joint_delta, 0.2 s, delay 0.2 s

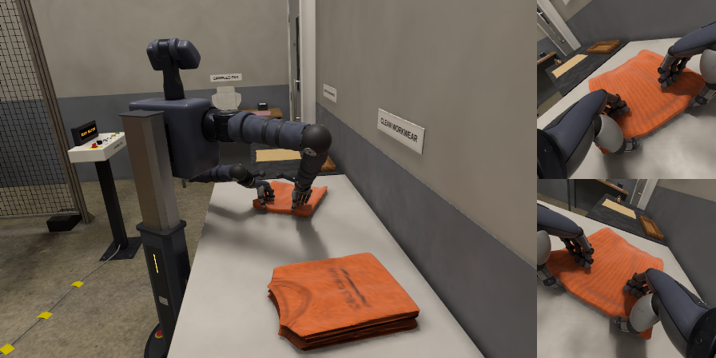R joints 91 98 -141 123 -161 7 -116, 331 -336 863, 2 28 -96, 97 23 9, 51, tips 15 14 124, 21 80 125, 4 79 125, -12 80 121, -28 82 109. L joints 30 -9 -91 97 -12 -94 98, 314 -212 862, 8 -26 -96, -100 -1 -8, 50, tips 15 -14 125, 21 -79 125, 4 -79 125, -13 -79 122, -27 -82 109. Torso joints 762. Base. Camera -865 -918 1499, 80 48 -36, 49 -87 -5

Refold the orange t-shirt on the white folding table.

R251522785539688513345499t500499500i500500500m500500501r500500500l500500500 L513491523543511449467501t500500500i500499500m500500500r501500500l500500500 B500500500
